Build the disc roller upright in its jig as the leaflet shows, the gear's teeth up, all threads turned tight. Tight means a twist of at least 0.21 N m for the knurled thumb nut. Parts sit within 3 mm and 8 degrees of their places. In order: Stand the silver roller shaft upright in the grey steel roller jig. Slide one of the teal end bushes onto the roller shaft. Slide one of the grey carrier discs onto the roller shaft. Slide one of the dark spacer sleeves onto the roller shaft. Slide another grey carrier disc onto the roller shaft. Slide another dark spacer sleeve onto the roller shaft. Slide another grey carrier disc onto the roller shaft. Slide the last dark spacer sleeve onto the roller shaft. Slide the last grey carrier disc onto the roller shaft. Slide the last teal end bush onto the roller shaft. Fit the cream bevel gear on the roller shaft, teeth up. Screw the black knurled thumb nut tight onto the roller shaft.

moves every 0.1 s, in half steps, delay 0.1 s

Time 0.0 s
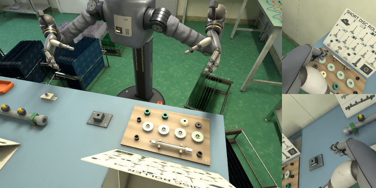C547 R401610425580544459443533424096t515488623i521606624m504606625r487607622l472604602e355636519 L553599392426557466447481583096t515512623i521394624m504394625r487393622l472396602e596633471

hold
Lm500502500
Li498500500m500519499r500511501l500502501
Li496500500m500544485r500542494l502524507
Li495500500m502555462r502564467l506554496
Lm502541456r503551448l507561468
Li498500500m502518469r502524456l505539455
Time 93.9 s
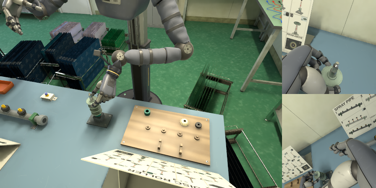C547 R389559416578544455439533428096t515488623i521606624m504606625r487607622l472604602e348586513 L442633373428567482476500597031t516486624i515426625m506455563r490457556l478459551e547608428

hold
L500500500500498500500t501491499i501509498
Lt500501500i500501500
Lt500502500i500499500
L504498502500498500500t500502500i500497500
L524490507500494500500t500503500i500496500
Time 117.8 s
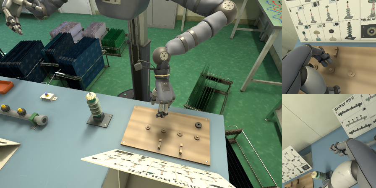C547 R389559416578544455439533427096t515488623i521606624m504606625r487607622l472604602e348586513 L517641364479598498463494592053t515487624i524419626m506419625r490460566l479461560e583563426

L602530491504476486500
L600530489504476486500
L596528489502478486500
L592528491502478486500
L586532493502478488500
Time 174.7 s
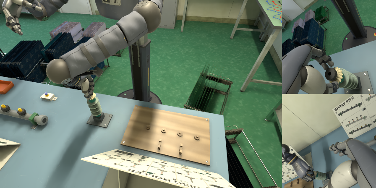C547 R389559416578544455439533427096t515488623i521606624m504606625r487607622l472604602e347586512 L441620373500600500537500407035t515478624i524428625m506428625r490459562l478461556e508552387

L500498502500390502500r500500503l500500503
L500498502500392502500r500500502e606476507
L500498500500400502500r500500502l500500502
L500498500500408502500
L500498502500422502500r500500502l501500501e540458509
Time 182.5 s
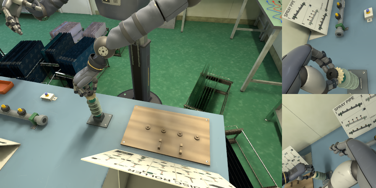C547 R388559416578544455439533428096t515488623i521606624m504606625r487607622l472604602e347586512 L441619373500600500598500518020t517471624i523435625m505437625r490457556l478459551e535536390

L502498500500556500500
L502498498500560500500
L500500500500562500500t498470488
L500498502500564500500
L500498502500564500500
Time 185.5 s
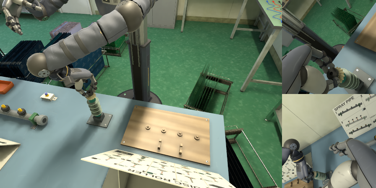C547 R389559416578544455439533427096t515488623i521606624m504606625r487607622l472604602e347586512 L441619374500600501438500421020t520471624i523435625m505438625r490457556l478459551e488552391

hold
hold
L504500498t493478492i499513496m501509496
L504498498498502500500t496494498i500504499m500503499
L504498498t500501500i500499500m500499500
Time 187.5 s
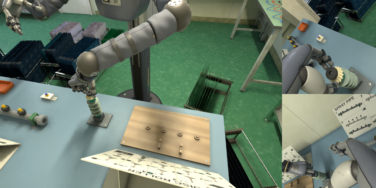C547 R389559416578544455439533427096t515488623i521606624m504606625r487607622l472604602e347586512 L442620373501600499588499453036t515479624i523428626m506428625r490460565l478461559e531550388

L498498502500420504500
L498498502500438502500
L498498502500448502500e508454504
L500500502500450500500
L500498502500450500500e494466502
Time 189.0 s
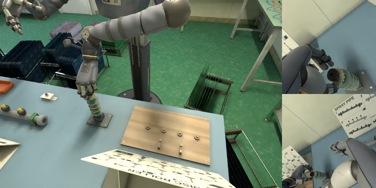C547 R389559416578544455439533428096t515488623i521606624m504606625r487607622l472604602e347586512 L441619373499600500502500600036t515479624i523428626m506428625r490460566l479461559e520550387

L500502502500392498500
L500500502500392498500e410518507
L500500504502392498500e408490511
L500500502502394498500e412462513
L498498502502428498500e446470510
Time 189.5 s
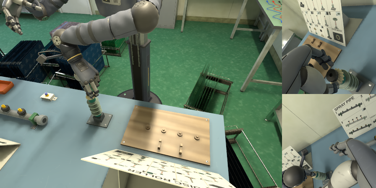C547 R389559416578544455439533428096t515488623i521606624m504606625r487607622l472604602e347586512 L441620373499600499416500554036t515479624i523428626m506428625r490460566l479461559e497550389

L498498500500472500500
hold
hold
hold
hold
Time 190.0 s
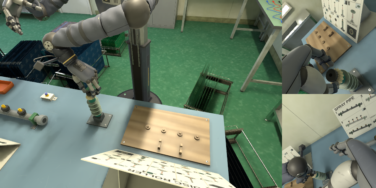C547 R389559416578544455439533428096t515488623i521606624m504606625r487607622l472604602e347586512 L441619373499600499410500544036t515479624i523428626m506428625r490460566l479461559e494548389

hold
L500500502
L500500502
hold
hold
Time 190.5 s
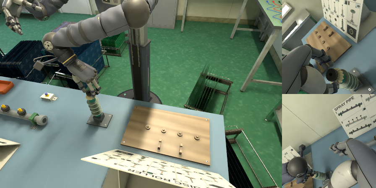C547 R389559416578544455439533427096t515488623i521606624m504606625r487607622l472604602e347586512 L441619373499600499410500544036t515479624i523428626m506428625r490460566l479461559e494548389

hold
Lt500495500i500506500m500504500
hold
Lt500495500i500506500m500504500
Lt499496500i500506500m500504500
Lt499496500i500506500m500504500
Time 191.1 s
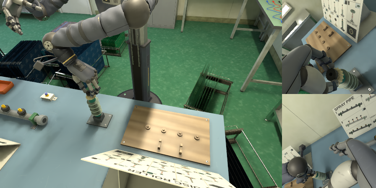C547 R389559416578544455439533428096t515488623i521606624m504606625r487607622l472604602e347586512 L441619373499600499410500544025t515474625i524435626m506433625r490460566l479461559e494548389

Lt500501500i500501499m500504500
Lt500498499i500503499m501500500
Lt501487497i499507498m500504499r500500499
Lt502475492i498513496m500509496r500500497l500500498
Lt503466487i497518494m499515494
Lm499514493r500500497l501500497
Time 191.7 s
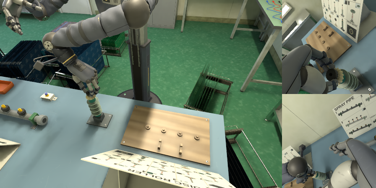C547 R389559416578544455439533428096t515488623i521606624m504606625r487607622l472604602e347586512 L441619373499600499410500544021t515472624i524437626m506435625r490460564l479461558e494548389

Li497518494r500500497
Lt503470489m500513495l501499498
Lt502478493i498514496m501509497r500500497l500500498
Ll500500498
Lt502476492i498514495m500510496r500500497l500500498
Lt502472490i497516494m500512495l500499498
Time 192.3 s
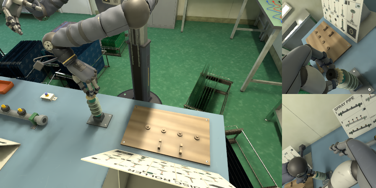C547 R389559416578544455439533427096t515488623i521606624m504606625r487607622l472604602e347586512 L441619373499600499410500544021t516472624i524437626m506435625r491460559l479460554e494548389

L502500500t502469488i497517493m499513494r499499498l500499498
Lt503468487i497518493m500514494
Ll500499499
Lm500513494r500499499l500499499
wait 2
L500498500500506500500r500498499
L502498500500514500500
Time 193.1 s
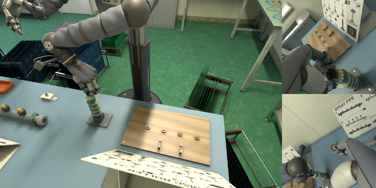C547 R389559416578544455439533428096t515488623i521606624m504606625r487607622l472604602e347586512 L441619373499600499410500544020t516472624i526438626m506436625r490458556l478458551e494548389

L502498500500520500500
L500498500500522500500
L500500500500526500500e510486496
L502500500500530500500
L502498500500536500500
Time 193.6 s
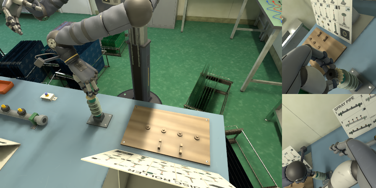C547 R389559416578544455439533427096t515488623i521606624m504606625r487607622l472604602e347586512 L441619373499600500423500564019t520472624i526438626m506436624r490457556l478458551e497546389

L500498500500540500500t498469487
L502498500500548500500
L500498500500558500500t494469487m500511495e536478495
L500498500500562500500
L500498500500564500500t488470488
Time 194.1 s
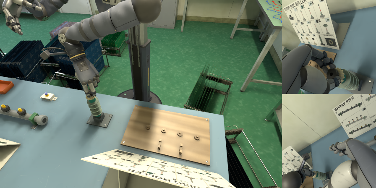C547 R389559416578544455439533427096t515488623i521606624m504606625r487607622l472604602e347586512 L441619373500600500456500590018t526471624i525438626m505438624r490457556l478458551e506542387

L498498500500564500500
L498498500500564502500t486469487m501508496e552482500
L496498500500566502500t484470487i495520492
L496498500500566502500t480471487
L494498500500566502500e560490504
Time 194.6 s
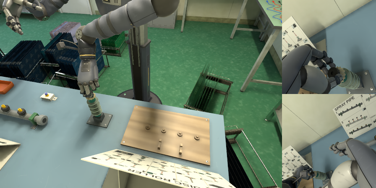C547 R389559416578544455439533427096t515488623i521606624m504606625r487607622l472604602e347586512 L442620373501600500513500599015t531468623i524435626m504442623r490457556l478458551e520539387

L494496500500566502500t476473488i497523491
L492496502500566502500
L492496504500568502500e544486509
L492496506502568504500t473475489i496524491m502501498
L492494506504568502500t483477491i497521493m501502497e538494509
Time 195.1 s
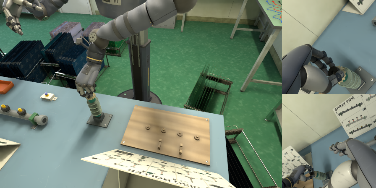C547 R389559416578544455439533428096t515488623i521606624m504606625r487607622l472604602e347586512 L442620372501600499570500571007t539463620i524434626m505447621r490457556l478458551e532536389

L498498504500494500500e494498500
Le482500495
Lt482477491i495523492m501504498
Lt482476491i494525492m501506498
L500498500
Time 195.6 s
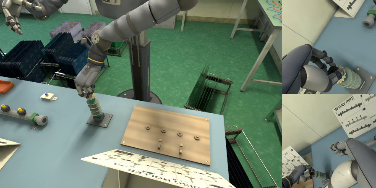C547 R388559416578544455439533428096t515488623i521606624m504606625r487607622l472604602e347586512 L442620373501600498568501573007t539462620i525434626m505446621r490457556l478458551e531536389

hold
Lt481476490i496525491m500506497
R500500502 Lt486476491i497522493
R500500502 Lt486485495i498518494m500500499r500501501l500500501
Lt482508504i501501498m501488502r500502504l500501503
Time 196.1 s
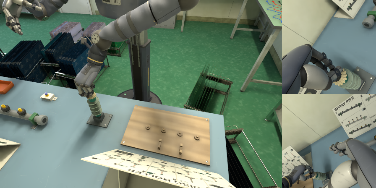C547 R389559416578544455439533428096t515488623i521606624m504606625r487607622l472604602e347586512 L442620373501600498568500573000t540453617i523438627m504449622r490457556l478458551e531536389

L502502500t482525507i500491499m501482503r500503508l500501505
Lt481531508i500490499m501478504r500501505l501502507
L504504498t484534505i500486500m502483502
L510506500500500498500t483535504i500493500m501492501r500500502l501501503
L518508501t482536502
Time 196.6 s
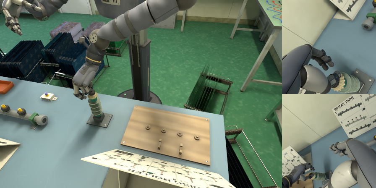C547 R387560416578543455439533428096t515488623i521606624m504606625r487607622l472604602e347586512 L439619373500600499568501573026t528465621i523425625m506424625r490459563l479461559e530536389

R512496500 Lt479537501r500500502l500500501
Lt476538501r500500502
L520506499t476523498
L504486498t500491501
R494502500 L492472502t509482502
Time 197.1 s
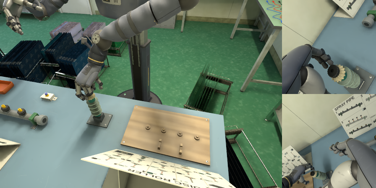C547 R390559416578544455439533427096t515488623i521606624m504606625r487607622l472604602e347586512 L443619373501600499568500573060t504500622i524425625m506424625r490460566l479461560e532535389

L488466506t511483502
R494500504 L490470508t506491501
L494480504
R504498500 L500492500t501498500
R504500498 L504500498500492500500
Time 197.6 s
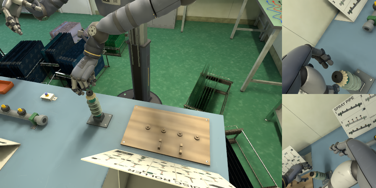C547 R389559417578544455439533427096t515488623i521606624m504606625r487607622l472604602e347586512 L441613374501600499568500573043t515483625i524425625m506424625r490460566l479461560e532532390

L502504498500482500500
L498506500500472500500e478498497
L498504502500466500500
L500504502502464500500
L500504500502464502500
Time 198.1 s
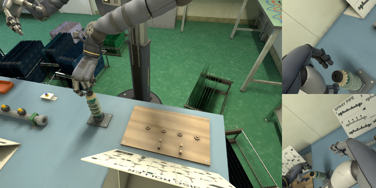C547 R389559417578544455439533427096t515488623i521606624m504606625r487607622l472604602e347587512 L441614374501600500547500588042t515482624i524425625m506424625r490460566l479461560e527533389

L502506500500466500500
L502506500500466500500
L500506500500464500500
L498504500500466500500
L498504500500472500500e474502497
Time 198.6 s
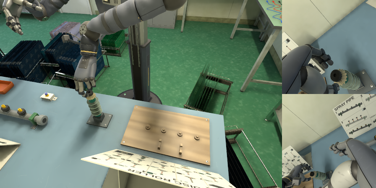C547 R389559416578544455439533428096t515488623i521606624m504606625r487607622l472604602e347587512 L441615374500600500518500598042t515482624i524425625m506424625r490460566l479461560e519536388

L500508500502480500500
L502516500502488500500
L502524500500496500500
L500518500
hold
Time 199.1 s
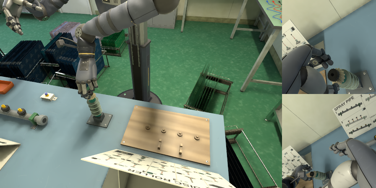C547 R389559416578544455439533428096t515488623i521606624m504606625r487607622l472604602e347586512 L441619374500600501505499600042t515482624i524425625m506424625r490460566l479461560e516538387

hold
Lt500498500i500502500m500503500
Lt500495500i500505500m500505500
Lm500505500
Lt500495500i500505500m500505500
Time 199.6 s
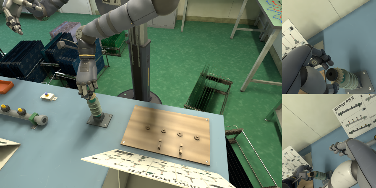C547 R389559416578544455439533428096t515488623i521606624m504606625r487607622l472604602e347586512 L441619374500600501506499600035t515478624i523429625m506429625r490460566l479461560e516538387

Lt500496500i500505500m500505500
Lt500496500i500505500m500505500
Lt500496500i500505500m500505500
Lt500495500i500505500m500505500
Lt500500499i500503500m500501500
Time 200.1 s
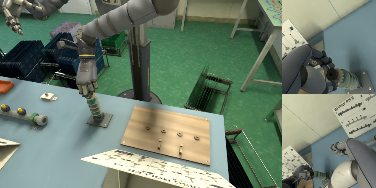C547 R389559416578544455439533428096t515488623i521606624m504606625r487607622l472604602e347586512 L441619374500600501506499600025t515475625i524436626m506435626r490460566l479461560e516538387

Lt501489497i499504498m500505497l500500499
Lt502477492i499509496m499510495r500500497l500500497
Lt503466487i498515494m499515493l501500497
Lt503469488i498515495
Lr500500497l501499498
Ll501500498
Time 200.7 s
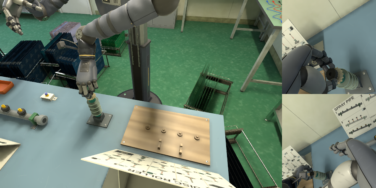C547 R389559416578544455439533428096t515488623i521606624m504606625r487607622l472604602e347586512 L441619374500600501506499600020t515471624i524436625m506436625r490460562l479460556e516538387

Lr500500497l500500498
Lr500500497l500500498
hold
Lr500499497l500499498
hold
L500498500500506500500
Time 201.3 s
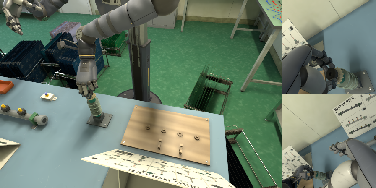C547 R389559416578544455439533428096t515488623i521606624m504606625r487607622l472604602e347586512 L441619374500600501506499600020t515471624i524436625m506435625r491459557l479459553e516538387

L500498500500514500500r499499499l500499499
L500498500500520500500e512490502
L500498500500522500500
L500498500500524500500i497516495r500499499l500499499
L500498500500526500500
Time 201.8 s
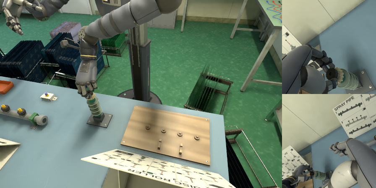C547 R389559416578544455439533427096t515488623i521606624m504606625r487607622l472604602e347587512 L441619374500600501521499598020t517471624i524436625m505436625r490458557l478458552e520537387

L500498500500528502500
R500500500 L500500500500528502500t499471488i498517494r500499500
L500500502500528500500
L498498502500528500500t495470488m501512495e520494503
L498498502500526500500
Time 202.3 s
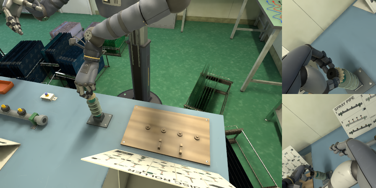C547 R389559416578544455439533427096t515488623i521606624m504606625r487607622l472604602e347586512 L441619373500600501547499588020t522471624i523435625m505438624r490457556l478458551e526536388

L498500502500526500500t492470488
L498500502500524500500
L500498500500520500500
L500498500500512502500t490470488i498515495
hold
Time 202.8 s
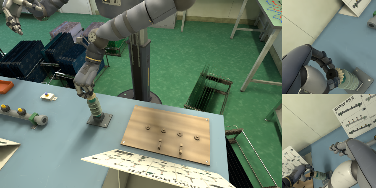C547 R389559416578544455439533428096t515488623i521606624m504606625r487607622l472604602e347586512 L441619373500600500562500578019t522471624i523437625m506437625r490457556l478458551e529536389

hold
Lt490474491i499512496m500510496
Lt495489497i500505498m500504498
Lt500501500i500499500m500499500
Lt500502500i499498500m500498500
Lt499503500i499497500m500497500
Lt499503500i500496500m500496500
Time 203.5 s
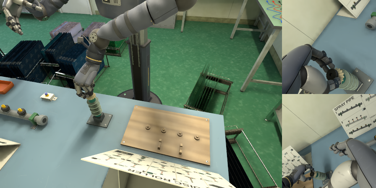C547 R389559416578544455439533428096t515488623i521606624m504606625r487607622l472604602e347586512 L441619373500600500563500578024t523474624i523435625m506435625r490457556l478458551e530536389

Lt496507500i500493500m500492500r500502503l501502502
Lt495505500r500503504l500501502
Lt495503500i500496500m500496500r500502506l500501504
Lt496500500l500501503
Lr500500503l501503504
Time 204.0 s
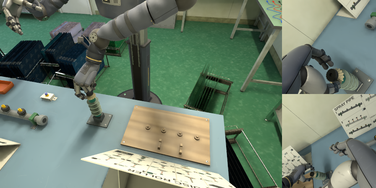C547 R389559416578544455439533428096t515488623i521606624m504606625r487607622l472604602e347586512 L441619373500600500563500578037t517480624i523428625m506427625r490460561l478459554e530536389

Lr500500502l501502503
Lt499500500r500500502l501501504
Lr500500502
Lr500500502
hold
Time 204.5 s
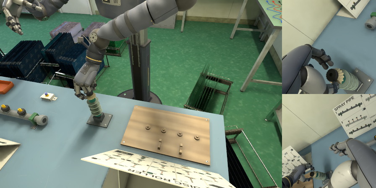C547 R389559416578544455439533428096t515488623i521606624m504606625r487607622l472604602e347586512 L441619373500600500563500578037t515479624i523427625m506427625r490460565l479461560e530536389

Lr500500501
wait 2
Re502494508 L500476502e502478502
L504450500
L516440497
L532446493
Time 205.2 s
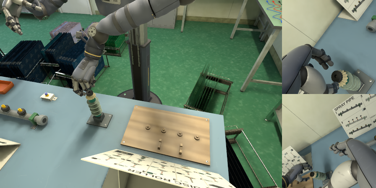C547 R389559416578544455439533427096t515488623i521606624m504606625r487607622l472604602e348586513 L442611373500600500563500578037t515479624i523427625m506427625r490460566l479461560e533531390

L550458488
L565472484
L571478484
L569480484e575516530
L558482486500502498500
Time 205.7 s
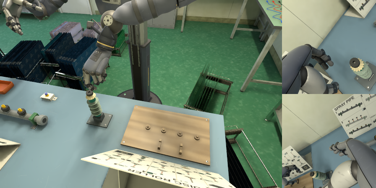C547 R389559416578544455439533427096t515488623i521606624m504606625r487607622l472604602e347586513 L461602369500600500563500578037t515479624i523427625m506427625r490460566l479461560e552531397

L544486489
L522492495
hold
hold
hold
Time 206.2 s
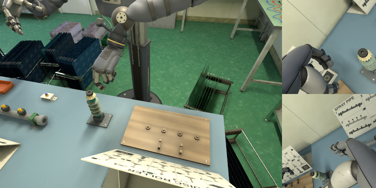C547 R389559416578544455439533428096t515488623i521606624m504606625r487607622l472604602e347586513 L465600368500600500563500577037t515479624i523427625m506427625r490460566l479461560e558532400

hold
hold
hold
hold
hold
hold
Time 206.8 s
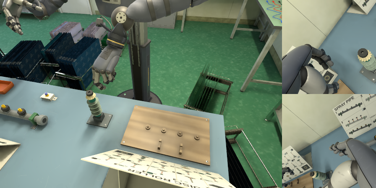C547 R389559416578544455439533428096t515488623i521606624m504606625r487607622l472604602e347586513 L465600368500600500563500577037t515479624i523427625m506427625r490460566l479461560e558532400

hold
hold
hold
hold
hold
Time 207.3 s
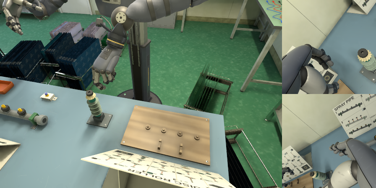C547 R389559416578544455439533428096t515488623i521606624m504606625r487607622l472604602e347585513 L465600368500600500563500577037t515479624i523427625m506427625r490460566l479461560e558532400

done
